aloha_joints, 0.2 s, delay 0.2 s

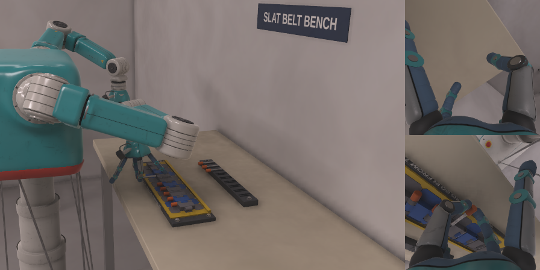R joints 69 27 -77 121 67 -93 14, 302 -48 39, 7 1 -100, -1 100 0, 6, tips 0 -10 123, 85 0 118, 0 9 123, -84 0 118. L joints 77 99 -89 130 -89 68 -132, 325 399 106, 1 0 -100, -100 -1 -1, 62, tips 0 37 123, 97 0 108, 0 -38 123, -96 0 108. Torso joints 471. Base. Camera 8 -1377 586, 34 90 -29, 94 -35 3
[1.339, 1.721, -1.561, 2.273, -1.553, 1.186, -2.308, 0.49, 0.000, 0.037, 0.123, 0.097, 0.000, 0.108, 0.000, -0.038, 0.123, -0.096, 0.000, 0.108, 1.203, 0.474, -1.337, 2.106, 1.161, -1.619, 0.251, 0.05, 0.000, -0.010, 0.123, 0.085, 0.000, 0.118, 0.000, 0.009, 0.123, -0.084, 0.000, 0.118, 0.471, 0.000, 0.000, 0.000]

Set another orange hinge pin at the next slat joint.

[1.339, 1.721, -1.561, 2.273, -1.553, 1.186, -2.308, 0.49, 0.000, 0.038, 0.123, 0.097, 0.000, 0.109, 0.000, -0.038, 0.123, -0.097, 0.000, 0.108, 1.189, 0.471, -1.351, 2.087, 1.141, -1.606, 0.246, 0.00, 0.000, -0.001, 0.118, 0.088, 0.000, 0.115, 0.000, -0.004, 0.115, -0.085, 0.000, 0.118, 0.471, 0.000, 0.000, 0.000]
